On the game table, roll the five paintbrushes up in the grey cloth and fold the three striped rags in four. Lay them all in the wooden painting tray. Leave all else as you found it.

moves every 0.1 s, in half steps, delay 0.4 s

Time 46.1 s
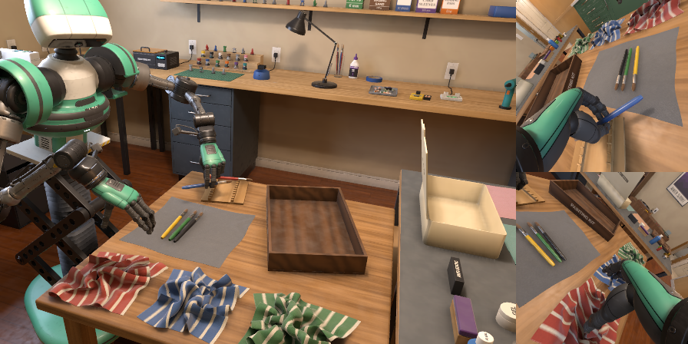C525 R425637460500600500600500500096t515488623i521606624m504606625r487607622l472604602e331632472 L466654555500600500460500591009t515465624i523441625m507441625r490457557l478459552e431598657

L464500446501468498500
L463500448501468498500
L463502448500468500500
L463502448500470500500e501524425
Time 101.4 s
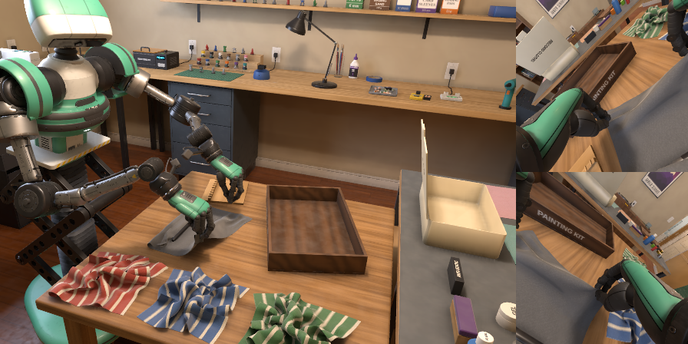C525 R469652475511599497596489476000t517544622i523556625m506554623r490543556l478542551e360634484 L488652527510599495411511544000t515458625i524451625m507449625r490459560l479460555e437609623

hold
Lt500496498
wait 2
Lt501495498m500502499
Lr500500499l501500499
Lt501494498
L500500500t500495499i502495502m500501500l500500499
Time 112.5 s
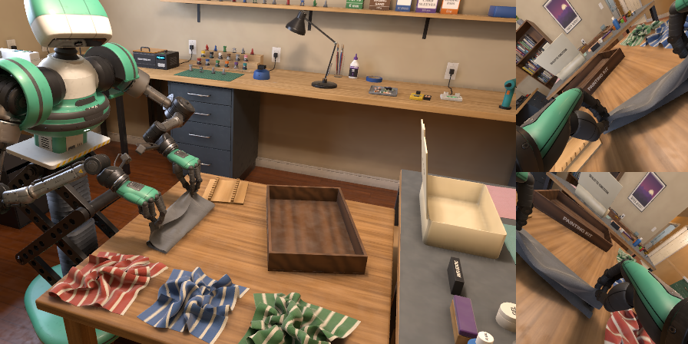C525 R436651487525597494594474477000t517544622i523556625m506554623r490543556l478542551e321639489 L455651539523597489413526542000t515460623i523448625m507448624r490457556l478458551e428616640

R484510506 L484510506
R484510506 L482512505
R483510508499500498500 L482512505
R483512508 L484512506
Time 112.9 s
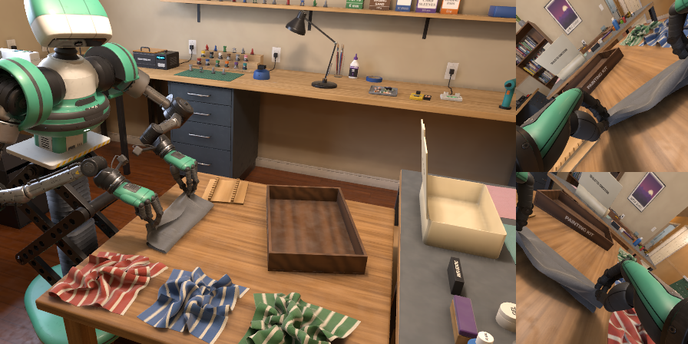C525 R433653488526596494594474477000t517544622i523556625m506554623r490543556l478542551e317639490 L452653540524596488413527542000t515460623i523448625m507448624r490457556l478458551e427617642

R484512506 L486512506
R484512504 L486512506e498500506
R486514506 L484514506
R486514506 L486512506
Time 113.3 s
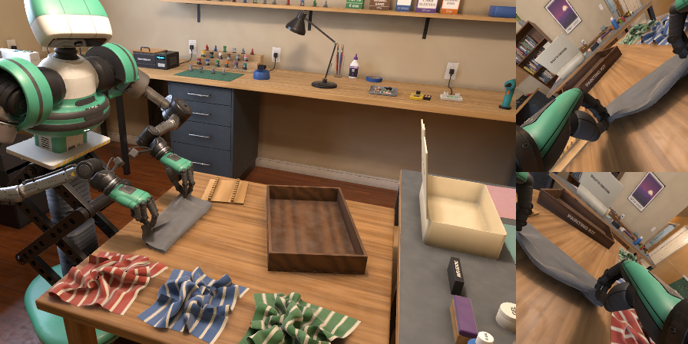C525 R429655490526596494593473477000t517544622i523556625m506554623r490543556l478542551e312638492 L448656541524596488413527542000t515460623i523448625m507448624r490457556l478458551e425618643

R486514506 L486514506
R486512504 L486512504
R489510503 L489510503
R493506502 L493506502
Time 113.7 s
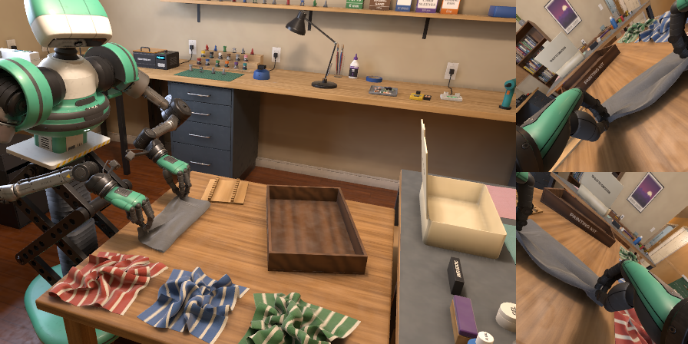C525 R426658491527596493593472477000t517544622i523556625m506554623r490543556l478542551e307636493 L445658542524596488413527542000t515460623i523448625m507448624r490457556l478458551e424619644

hold
hold
hold
hold
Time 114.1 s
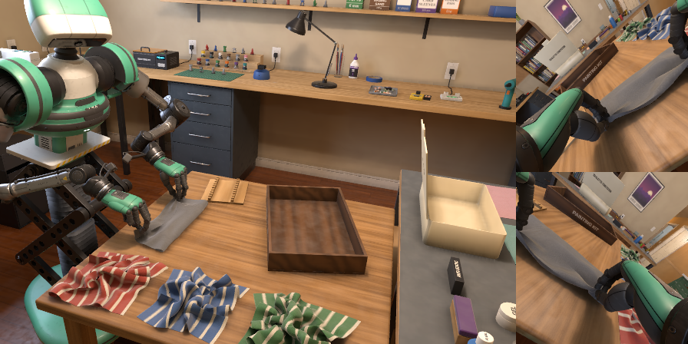C525 R423661492527596493593472477000t517544622i523556625m506554623r490543556l478542551e304635495 L442661543524596488413527542000t515460623i523447625m507448624r490457556l478458551e423620644

R498502499501500502500t501513494m499494497 L498502501t502484494i498510496
R498504501501500504500t500504498i499497499m500499499r500500502l501499502 L498504501501500502500t501492497i499503498m499501498r500501502l501501502
R498504501501500504500t499491501i500505500m500507501r500498506l501497504 L498504501503500505500t500505500i500493499m499492500r500501503l501503504
R498502501501500504500t499484502i501510501m501512502l501498507 L498502499t499512501i500487500m500487501r500501506l501502507
Rt499483503i501510501m500512502r500498507 Lt499514502i501487500m500487502r500501505
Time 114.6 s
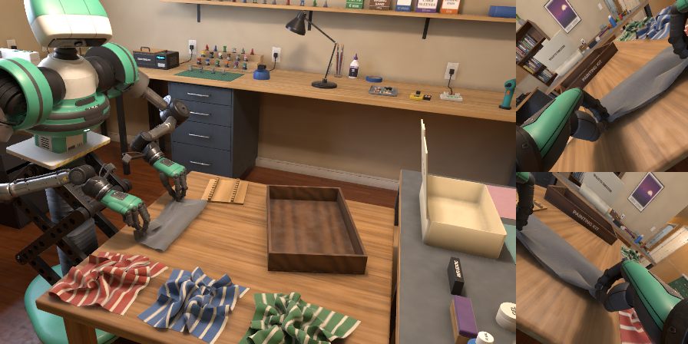C525 R423661492527596493593472477000t517544622i523556625m506554623r490543556l478542551e303635495 L442661543524596488413527542000t515460623i523447625m507448624r490457556l478458551e423620644

R500500500t499490502m500506501l500500504 Lt500509502i501492501m500493501l500500504
Rt500497500i500502500r500500502 Li500498500r500500502
Rr500500501 Lr500500502
R500498500t500499500i500501500m500501500 L499498502t500501500i500499500m500498500r500500502
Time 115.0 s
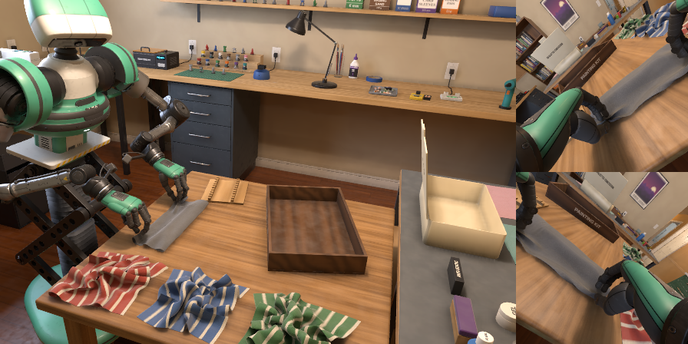C525 R422662492524597494594475477008t516537623i523560625m506560624r490541561l479539555e304635495 L441662543522597489413524543007t515463623i523442625m506441624r490459560l479461555e423620644

R498488501t500493500i500507500m500507500r500500501 L498488501501500502500t500507500i500493500m500493500
R498478501501500502500t500487500i500512500m500513500 L498478501t500512500i500487500m500488500r500500501
R498470501501500504500t500484500i500516500m500516500 L498470499501500502500t500516500i500484500m500484500
R500468500501500504500t500482500i500517500m500517500 L500468500503500505500t500518500i500483500m500483500
R505466497502500507500t500487500i500513500m500513500 L504468499504500507500i500488500m500487500
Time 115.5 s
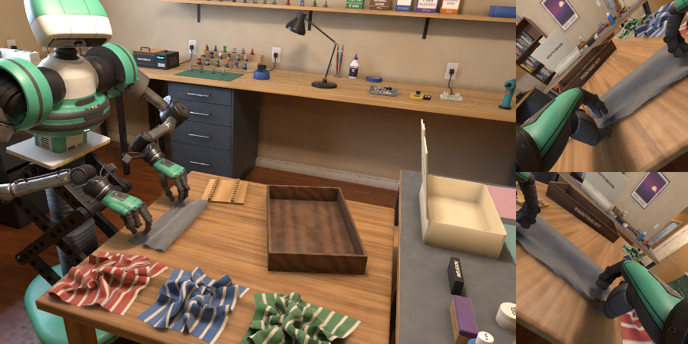C525 R422662492523597494594476477024t515528624i524566625m506566625r490540565l478539559e304635494 L441662543522597489413524543024t515473625i524434625m506434625r490459565l478461559e423620644

R512468495502500509500t500492500 L511468497504500507500t500508499i500493500e520486489
R519472493502500509500 L517472492504500507500
R521476494504500509500 L522474490504500509500
R523476492504500509500 L521476492505500510500
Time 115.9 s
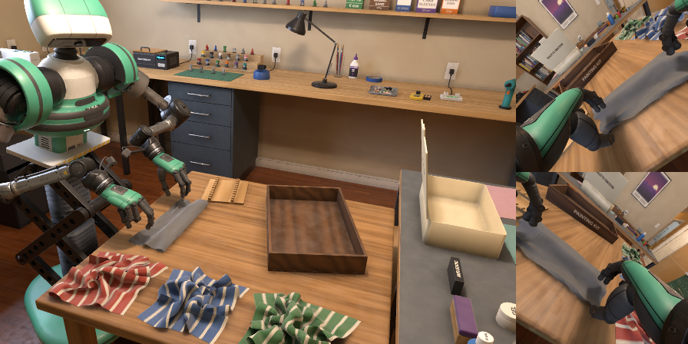C525 R422657492521598494595478477058t515511624i524584626m506583625r490540566l478539559e306636493 L441657544519598490412522543058t515489625i524416625m506416625r490459565l478461559e424619644

R521478492501500511500 L521478494506500508500
R519480493502500509500 L519482493504500507500
R514484496502500507500 L516486494
R509492498 L509492496501500502500
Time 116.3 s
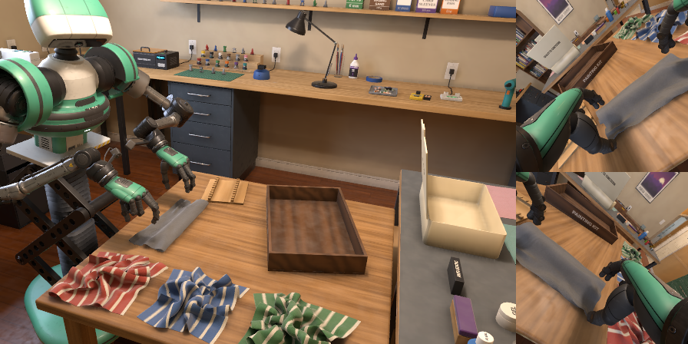C525 R424651491516599496596483476073t515503624i524591626m506591625r490540566l478539559e316638489 L443652543514599493411516543072t515497624i524410625m506409625r490459565l478461559e427617641

hold
hold
hold
R495494488 L501502490
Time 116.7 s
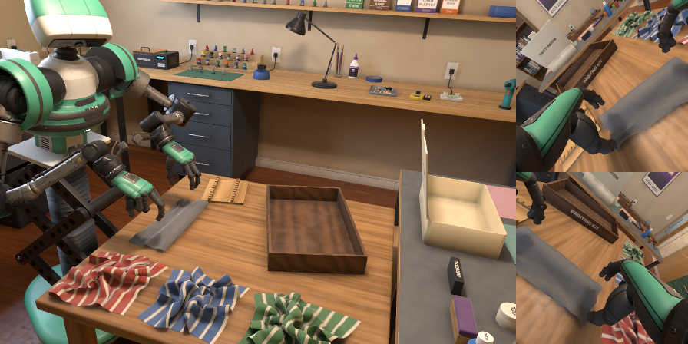C525 R429647490509600498597491476073t515503624i524591626m506591625r490540566l478539559e326640487 L447647541508600496410509544073t515497624i524410625m506409625r490459565l478461559e430615638

R493490475500502500500 L502504480501498502500
R489484459 L502506465501496502500
R485478450500502500500 L503508455501496504500
R483474443500504500500 L504510449501496504500
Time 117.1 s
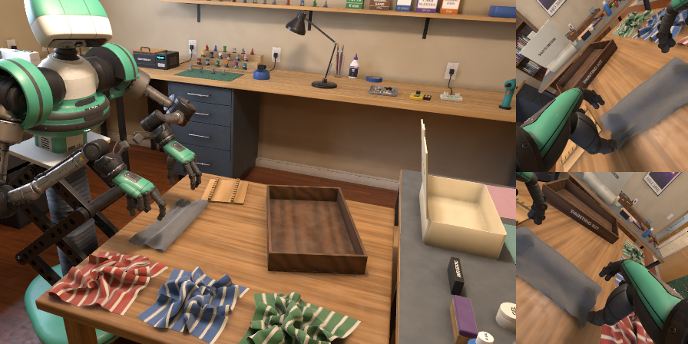C525 R429647490508600498597491476073t515503624i524591626m506591625r490540566l478539559e327640487 L448647541508600496410509544073t515497624i524410625m506409625r490459565l478461559e430615638

R482474441 L505512447503494505500e505502439
R482474439500504500500 L504514443503494505500
R482472439500504500500 L505514439503494505500
R482474439500504500500 L504516443501494504500
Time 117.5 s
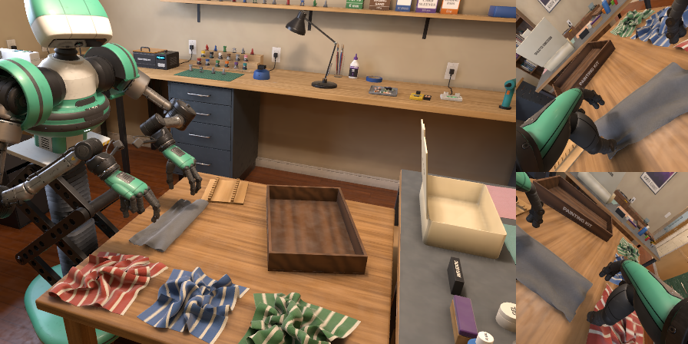C525 R427643482508600498596491475073t515503624i524591626m506591625r490540566l478539559e325638484 L448648534506600497409506542073t515497624i524410625m506409625r490459565l478461559e431617630

R484474441500504500500 L504516451501494504500
R484474447500504500500 L500516463
R487474452 L500516471499498502500
R491480460500504500500 L500514479
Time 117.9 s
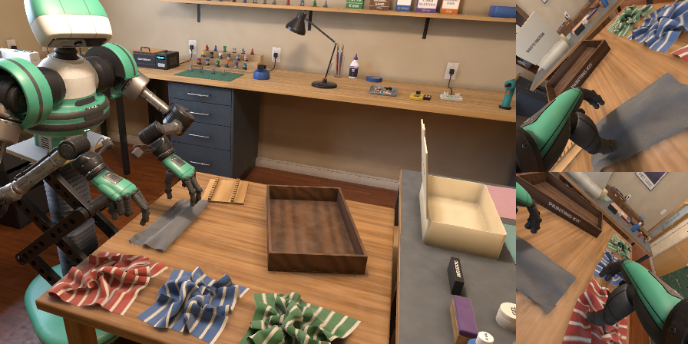C525 R423637468509600498596491472073t515503624i524591626m506591625r490540566l478539559e324636480 L450652521501600500407501537073t515497624i524410625m506409625r490459565l478461559e431618617

R493484467 L500514485500498500500
R493486475 L499510489
R495490482498502501500 L500508494
R496494491 L499502496500500500500
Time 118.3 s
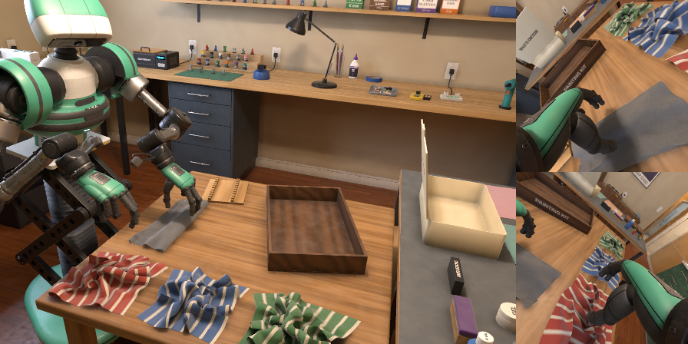C525 R420633458509600498595491470073t515503624i524591626m506591625r490540566l478539559e324634476 L450655514499600500406499535073t515497624i524410625m506409625r490459565l478461559e430618608

hold
R500498500
L499500502
L499502502t500497500i500503500m500503500
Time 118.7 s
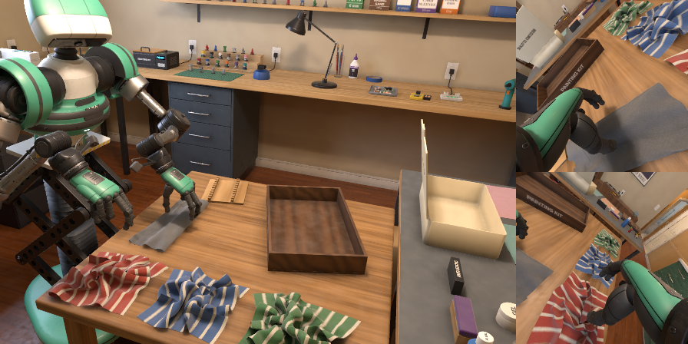C525 R419630452508600497594491468073t515503624i524591626m506591625r490540566l478539559e324632474 L450658512499600500406499534073t515497624i524410625m506409625r490459565l478461559e429619605

L500510500t500494501i500502500m500502500
L500518500t500489500i500504500m500504499r500500499l501500499
L500522500t500499500i500501500m500501500r500501501l500500501
L500524500t500503500e499502502
L500522500
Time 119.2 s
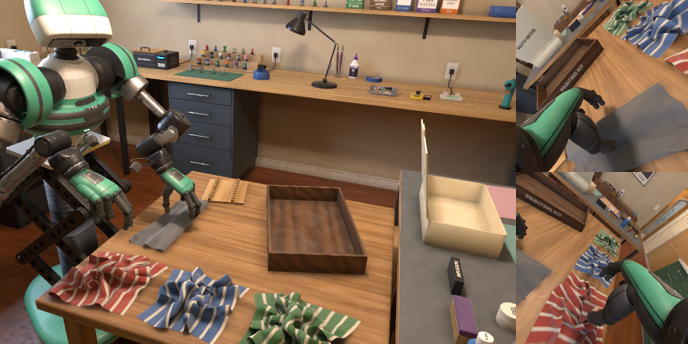C525 R419629452508600497594491468073t515503624i524591626m506591625r490540566l478539559e324632473 L450658511499600500406499534072t515497624i524410625m506410625r490459565l478461559e429619605

L500522500
L499518502
L498514499
hold
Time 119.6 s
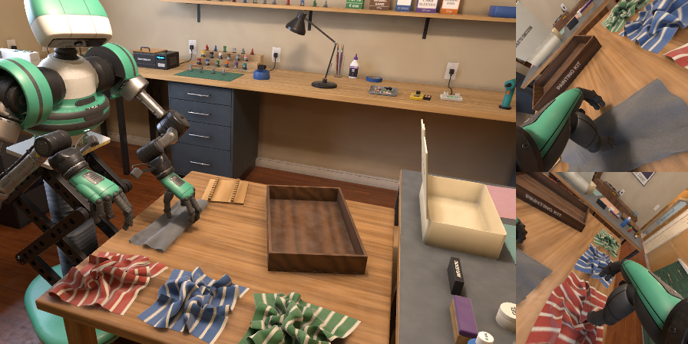C525 R419629452508600497594491468073t515503624i524591626m506591625r490540566l478539559e324632473 L450662511499600501406498534064t515492624i524413625m506412625r490460566l478461560e428620605

hold
hold
hold
Lt500498500i500503500m500503500
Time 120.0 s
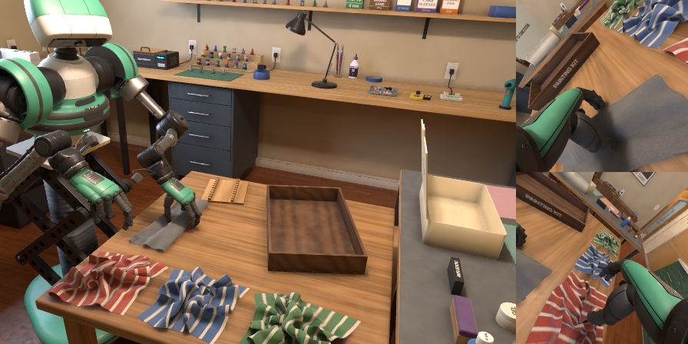C525 R419629452508600497594491468073t515503624i524591626m506591625r490540566l478539559e324632473 L450666511499600501406499534067t515494625i524413625m506412625r490460566l478461560e428621606

Lt500492500i500508500m500508500
Lt500489500i500512500m500512500
Lt500489500i500510500m500511500
Lt500497500i500505500m500505500
Lt500497500i500502500m500503500
Li500502500
Lt500496500
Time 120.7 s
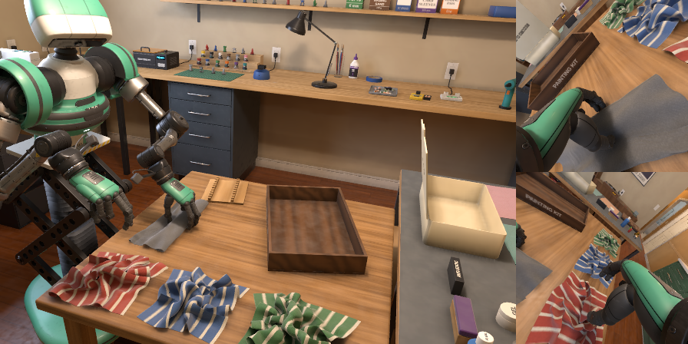C525 R419629452508600497594491468073t515503624i524591626m506591625r490540566l478539559e324632473 L450666511499600501406499534053t515488625i524420625m506420625r490460566l478461560e427621606

Lt500496499i500503499m500503499r500500499l501500499
Lt501491499i499506499m500505499r500499498l501500498
Lt501487498i499507499m500507498r500500497l501500497
Lr500500497
Lr500500497l501500497
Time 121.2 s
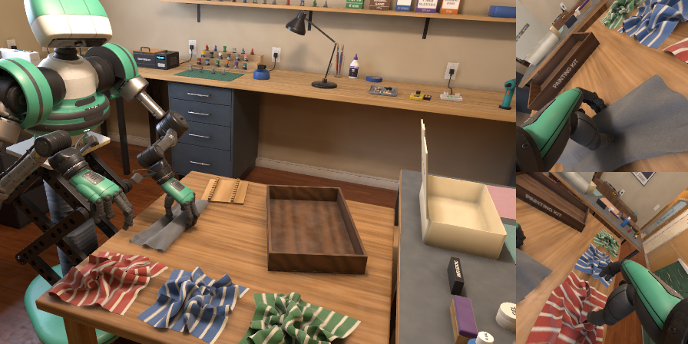C525 R419629452508600497594491468073t515503624i524591626m506591625r490540566l478539559e324632473 L450666511499600501406499534046t515485625i524424626m506424626r490460566l478461560e427621606

Lt501487498r500500497
Lt501490499r500500497l500500498
Lt501488499r500500497l500500498
Lt501487498i500507499m500506499l500500498
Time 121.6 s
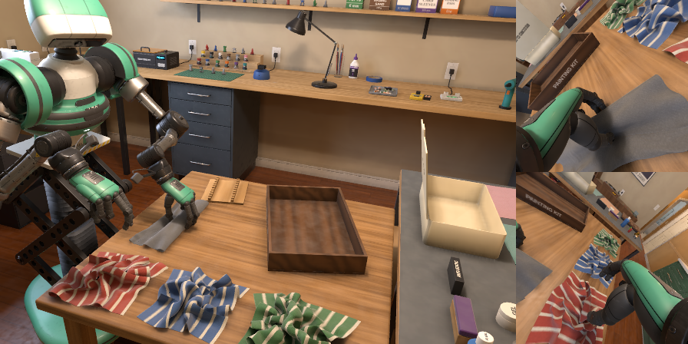C525 R419629452508600497594491468073t515503624i524591626m506591625r490540566l478539559e324632473 L450666511499600500406499534044t515484624i524425625m506425625r490460563l479460557e427621606

Lr500499498l500499498
Lt501485498m500507499r500499498l500499498
Lt501484498i499508499m499508498
Lt501485498r500499499l500499499
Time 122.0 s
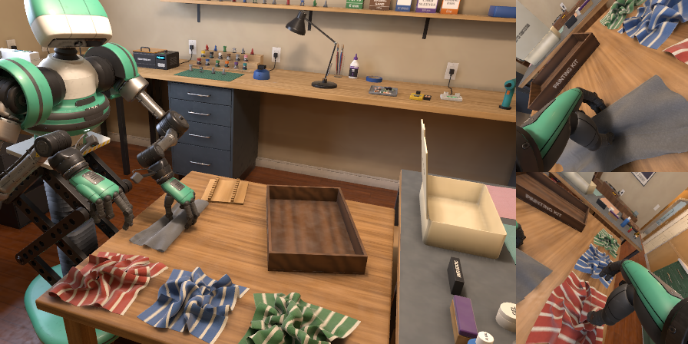C525 R419629452508600497594491468073t515503624i524591626m506591625r490540566l478539559e324632473 L450666511499600500406499534044t515485624i523426625m506426625r490460560l479460554e428621605

Lt500491499i499505499m500505499r499498500
Lr499499501l500500501
Lr500500502l501501502
Lt501489499
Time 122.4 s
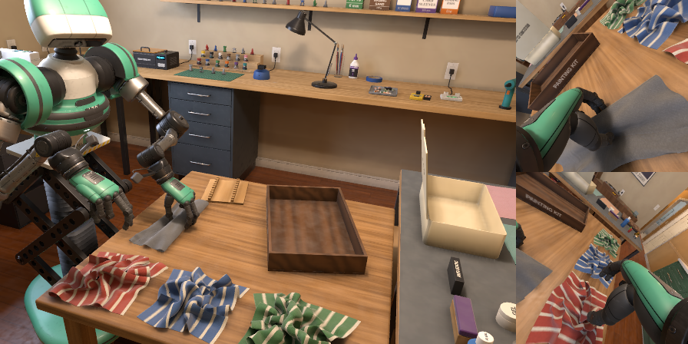C525 R419629452508600497594491468073t515503624i524591626m506591625r490540566l478539559e324632473 L450666511499600500406499534044t515484624i524426625m507426626r490459557l479459552e428621605

Lt501488498i500506499m499506498
L499504502501500498500t501486498i500507499m499507498r500499499
Lt501485498l500499499
Lt501484498i499508499m500508498r499499498
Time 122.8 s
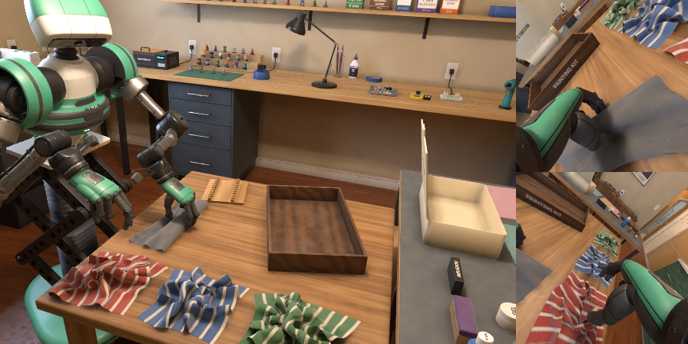C525 R419629452508600497594491468073t515503624i524591626m506591625r490540566l478539559e324632473 L450666511499600500406499534044t515485624i524426625m507425626r490458558l478459553e428621605

Lt501490499i499505500m500505499
Lt501491499r500500501l500500501
Lr500501502l500501501
Lt501489499i500506499
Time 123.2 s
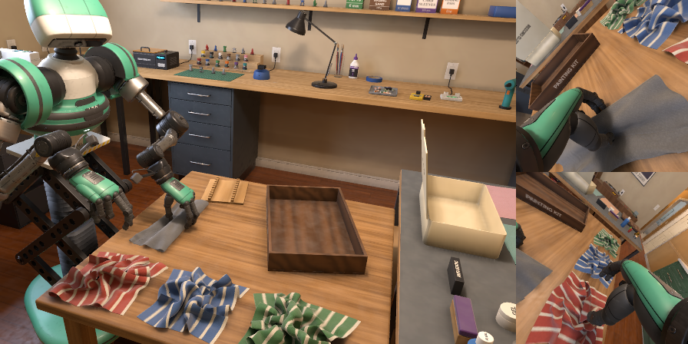C525 R419629452508600497594491468073t515503624i524591626m506591625r490540566l478539559e324632473 L450666511499600500406499534044t515485624i524426625m506426626r490458558l479459553e427621606

Lt501488499m500506498
Lt501487499i500507499m500507498r500499499
Lt501485498l501499499
Lt501487498i499506499r500499498
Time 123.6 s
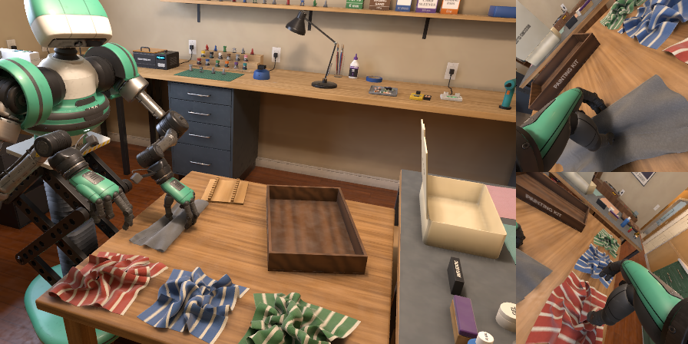C525 R419629452508600497594491468073t515503624i524591626m506591625r490540566l478539559e324632473 L450666511499600500406499534044t515485624i524426626m506425626r490458559l478459553e427621606

L500500500t500490499i499504499m499505499r500500499
L502496501r500501501l500501501
L502490501r500501502
L500486500t501489499i500505500
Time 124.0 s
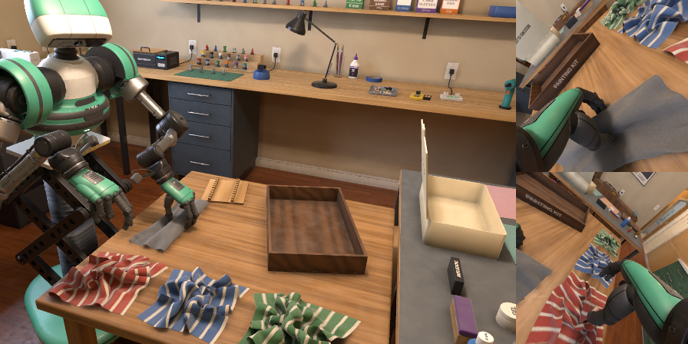C525 R419629452508600497594491468073t515503624i524591626m506591625r490540566l478539559e324632473 L450666511499600501406499534044t515485625i524426626m507426626r490458558l478459553e427621606

L500486500t501489498i500505499m500505498
L500486500t501489498i500506499m500505498r500499499
L500486500t501490498i499506499m500506499r500499498l500499499
L502484501t500491499i499505500
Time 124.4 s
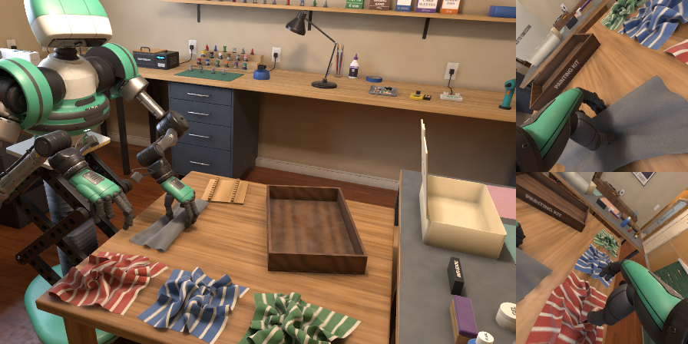C525 R419629452508600497594491468073t515503624i524591626m506591625r490540566l478539559e324632473 L450665511499600501406499534042t515484624i523427625m506427625r490459559l478460554e428621605

L502484501t500492499i500505500m500505500r500499498l500499498
L500484500t500493499i500505499m500505499
L500486500t500494499i500505499m500505499r500499498
Lt500495499i500505499m500504499
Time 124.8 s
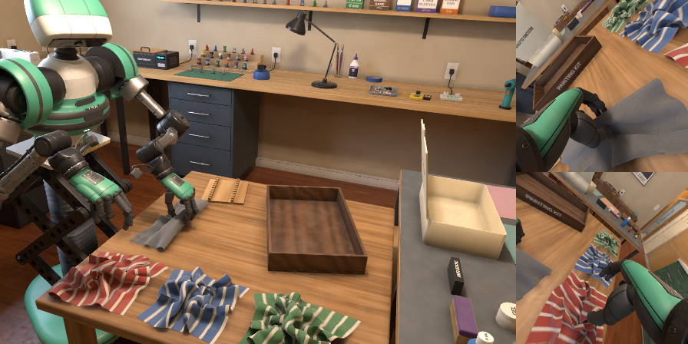C525 R419629452508600497594491468073t515503624i524591626m506591625r490540566l478539559e324632473 L450662511499600501406499534022t516471622i523434624m506434624r490458558l478459553e428620605

Lm500504500l500499499
Lt499505503i501499502m500500503r500503510l501502508
Lt499507503i500495502m500496502r500503510
Lt500500501i500499500m500499500r500502506l501502505
